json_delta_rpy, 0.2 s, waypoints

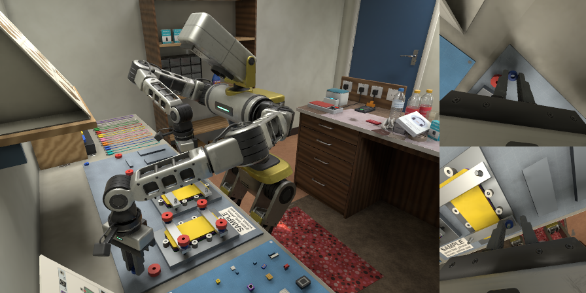R 285 11 937, 0 0 -100, -24 -97 0, 31. L 573 307 897, 1 0 -100, 48 -88 1, 19. Base. Camera 648 832 1425, -48 -77 -42, -84 54 -3

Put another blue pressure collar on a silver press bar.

{"right": {"position": {"x": 29.9, "y": -42.9, "z": 6.8}, "rotation": {"roll": -0.4, "pitch": 0.0, "yaw": -5.7}}, "left": {"position": {"x": -35.8, "y": -34.0, "z": 28.1}, "rotation": {"roll": -0.1, "pitch": 0.2, "yaw": 0.0}, "grip": 0.12}, "base": {"forward": -0.1, "left": 0.0, "turn_left": 0.0}}
